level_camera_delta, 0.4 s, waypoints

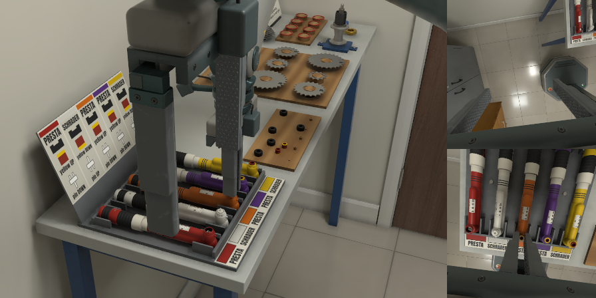R 20 625 875, 0 100 0, 37 0 93, 10. L -19 290 426, 0 100 0, 38 0 92, 128. Base. Camera 1542, 0 53 85, 100 -1 0

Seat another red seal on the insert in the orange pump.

R501506501500529500490 L500500500500500500500 B500500500
